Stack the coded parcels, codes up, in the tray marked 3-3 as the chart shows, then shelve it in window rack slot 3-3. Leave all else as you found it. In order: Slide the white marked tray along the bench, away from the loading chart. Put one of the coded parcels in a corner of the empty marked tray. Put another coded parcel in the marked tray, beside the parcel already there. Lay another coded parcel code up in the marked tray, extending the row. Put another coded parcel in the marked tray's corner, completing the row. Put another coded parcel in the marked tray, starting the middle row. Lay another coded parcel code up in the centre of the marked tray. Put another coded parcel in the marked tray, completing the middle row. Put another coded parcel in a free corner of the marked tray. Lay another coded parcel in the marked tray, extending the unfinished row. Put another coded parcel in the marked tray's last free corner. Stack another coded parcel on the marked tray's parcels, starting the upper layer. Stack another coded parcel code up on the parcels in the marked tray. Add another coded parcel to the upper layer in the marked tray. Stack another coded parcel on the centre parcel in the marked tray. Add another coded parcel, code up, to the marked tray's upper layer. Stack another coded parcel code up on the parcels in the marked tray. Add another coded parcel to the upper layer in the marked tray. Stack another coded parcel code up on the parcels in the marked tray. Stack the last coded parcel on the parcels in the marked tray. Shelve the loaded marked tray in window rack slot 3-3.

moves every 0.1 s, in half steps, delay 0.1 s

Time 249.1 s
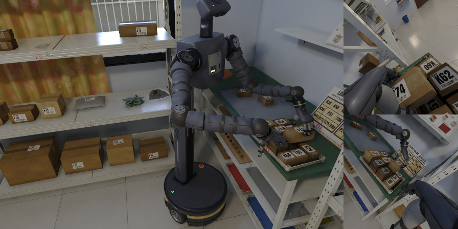C531 R605672451511599508583486554096t515488623i521606624m504606625r487607622l472604602e505626453 L677698515500600500475500597068t515496625i521413625m504412625r488412622l473415609e631666603

L498540501
L500528500
L500516500t500488500i500507501m500503500r500501500
L498508501t500496500i500502500m500501500l500501500
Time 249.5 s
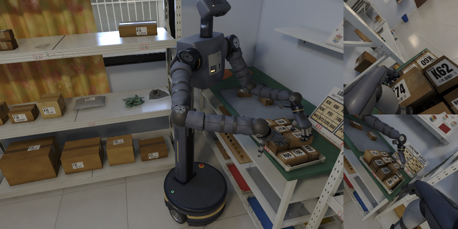C531 R605672451511599508583486554096t515488623i521606624m504606625r487607622l472604602e505626453 L677707515500600500475500597069t515496625i521413625m504412625r488412622l473415609e629667604

Lt500501500i500499500m500499500r500499500l500499500
Lt500502500i500498500m500498500r500498500l500500501
Lt500503500i500497500m500497500r500496500l500496500
Lt500504500i500496500m500496500r500495500
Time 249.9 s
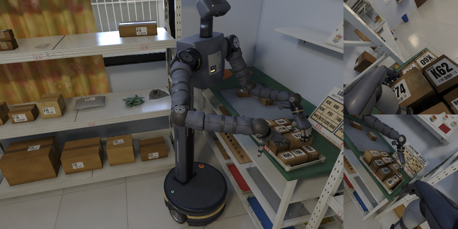C531 R605672451511599508583486554096t515488623i521606624m504606625r487607622l472604602e505626453 L677708515500600500476500597073t515498624i521410625m504410625r488411622l473413609e629667604

hold
L500498500r500498500l500498500
Lm500499500
L502494496510500501500t500499500i500498500m500499500r500499500l500497499
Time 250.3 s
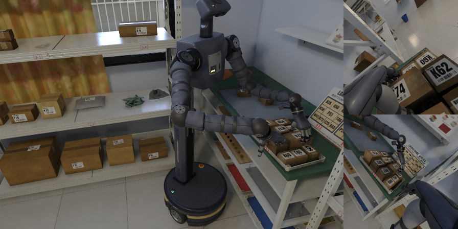C531 R605672451511599508583486554096t515488623i521606624m504606625r487607622l472604602e505626453 L677708515500600500475500597080t515502624i521407625m504407625r488406622l473409609e629667604

L506488494519500505500l500495498
L506486494525498507500i500499500
L504488495524498505500
L502492503514500504500
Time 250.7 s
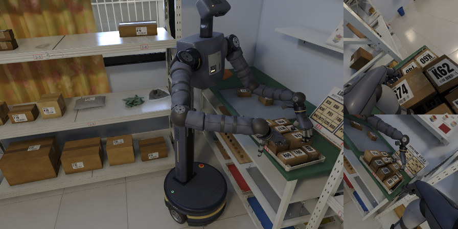C531 R605672451511599508583486554096t515488623i521606624m504606625r487607622l472604602e505626453 L678706515496599514475485596080t515501624i521405625m504406625r488406622l473406607e634663596

L498496513
L495498516
L496498514
L498496505i500501500
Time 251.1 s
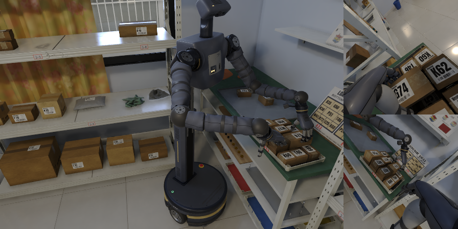C531 R605672451511599508583486554096t515488623i521606624m504606625r487607622l472604602e505626453 L677705517495598518475481595080t515501624i521405625m504406625r488406622l473406607e634663597

L501492497
hold
hold
hold
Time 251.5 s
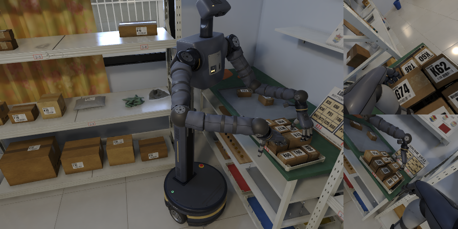C531 R605672451511599508583486554096t515488623i521606624m504606625r487607622l472604602e505626453 L677704517495598518475481595080t515501624i521406625m504406625r488406622l473406607e634663598

L499476510
L498456524e500502516
L493462557499502498500
L488476588497504499500t500502500i500497500m500497500r500497500l499496498
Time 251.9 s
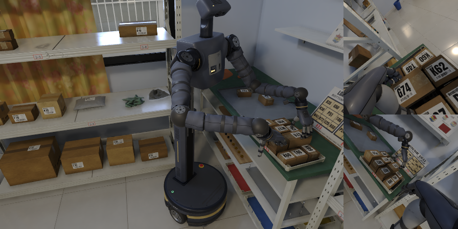C531 R605672451511599508583486554096t515488623i521606624m504606625r487607622l472604602e505626453 L677698521495598517476482595080t515501624i521406625m504406625r488406622l473406607e634664603

L486484605
L486490609498504501500
L486496609498506501500
L485498607498506501500l499497499
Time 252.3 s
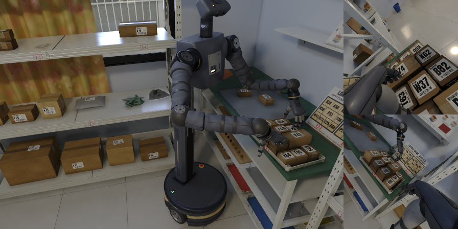C531 R605672451511599508583486554096t515488623i521606624m504606625r487607622l472604602e506626453 L674695544496599515478484596085t515503624i521403625m504403625r488403622l473405607e630665625

L485500607498504501500
L486500609497504499500e458488595
L486502609496504500500e452484589
L484504610498504501500e451476588
